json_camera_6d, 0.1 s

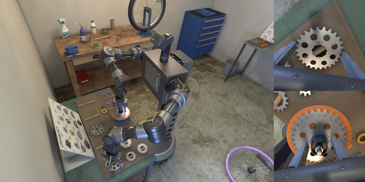R -126 153 1225, -4 73 68, -100 -3 -3, 53. L -149 453 1011, -5 73 68, -95 -25 20, 107. Base. Camera 1905, 4 -73 -68
{"right": {"position": [-0.126, 0.153, 1.225], "rotation": [0.000, 0.683, -0.730, -0.999, -0.032, -0.030], "gripper": 0.053}, "left": {"position": [-0.149, 0.453, 1.011], "rotation": [-0.312, 0.638, -0.704, -0.949, -0.245, 0.198], "gripper": 0.107}, "base": [0.000, 0.000, 0.000]}

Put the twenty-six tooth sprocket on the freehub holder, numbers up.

{"right": {"position": [-0.126, 0.149, 1.222], "rotation": [0.000, 0.683, -0.731, -0.999, -0.032, -0.030], "gripper": 0.053}, "left": {"position": [-0.149, 0.449, 1.008], "rotation": [-0.312, 0.638, -0.704, -0.949, -0.246, 0.198], "gripper": 0.094}, "base": [0.000, 0.000, 0.000]}
